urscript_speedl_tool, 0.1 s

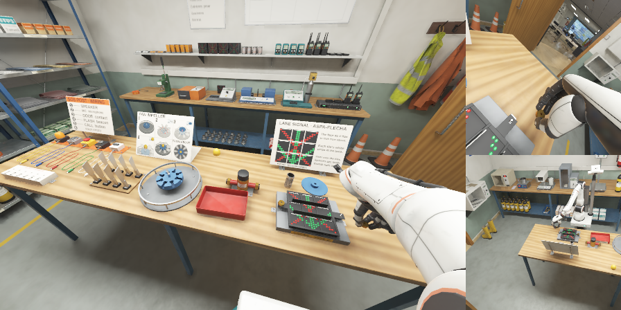R 505 558 325, 6 100 -2, 100 -6 1, 16, tips 22 47 176, 34 84 178, 8 84 177, -14 59 81, -31 58 73. Base. Camera 656, 0 59 81, 100 0 0

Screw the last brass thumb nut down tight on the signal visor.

speedl(in_tool([0.158, -0.070, -0.034, 0.00, 0.07, -0.96]), a=5)
rq_move(254)
set_thumb([0.000, 0.000, 0.000])
set_index([0.000, 0.000, 0.000])
set_middle([0.000, 0.000, 0.000])
set_ring([0.000, 0.000, 0.000])
set_little([0.000, 0.000, 0.000])
set_base([0.000, 0.000, 0.00])
